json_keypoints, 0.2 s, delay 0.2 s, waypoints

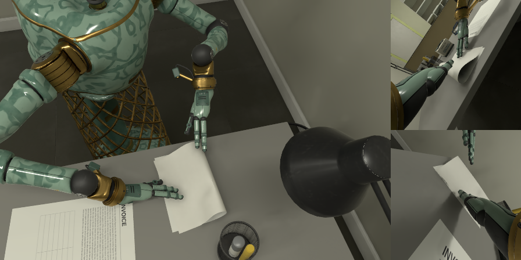R 355 -275 733, 15 -5 -99, 71 70 7, 25, tips 47 87 62, 23 121 81, 3 130 84. L 370 -25 785, 16 -8 -98, -49 86 -15, 24, tips 47 -87 62, 22 -121 82, 4 -127 88. Camera 602 -443 1505, -29 47 -84, 85 53 0
{"right": {"points": [336.4, -268.5, 851.0, 338.6, -290.6, 730.9, 371.0, -258.8, 734.3], "thumb": [46.9, 87.4, 62.2], "index": [22.7, 121.1, 80.5], "middle": [3.0, 129.9, 84.4]}, "left": {"points": [349.9, -15.1, 903.2, 358.9, -6.1, 781.9, 380.3, -43.8, 788.6], "thumb": [47.2, -87.2, 62.4], "index": [22.2, -120.6, 81.7], "middle": [3.6, -126.8, 88.5]}}

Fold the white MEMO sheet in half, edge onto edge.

{"right": {"points": [337.5, -268.6, 848.8, 343.3, -286.8, 729.4, 364.9, -265.6, 731.1], "thumb": [46.2, 87.3, 62.2], "index": [21.8, 120.2, 82.0], "middle": [5.1, 122.0, 92.4]}, "left": {"points": [351.5, -2.1, 854.1, 362.8, 0.5, 732.8, 384.0, -35.8, 741.6], "thumb": [46.5, -86.7, 62.7], "index": [22.2, -121.5, 80.4], "middle": [3.6, -129.0, 85.4]}}
